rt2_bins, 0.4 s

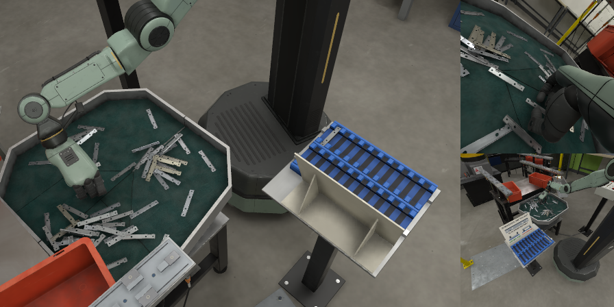R 681 209 -3, -1 3 -100, -23 97 3, 5, tips 22 39 128, 24 74 130, 7 52 90, -13 48 80. Base. Camera 620 923 1010, -26 -52 -81, -89 45 -1

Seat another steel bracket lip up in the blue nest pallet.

0 128 128 128 128 128 128 255 128 132 128 128 125 128 128 128 128 128 128 128 128 128 128
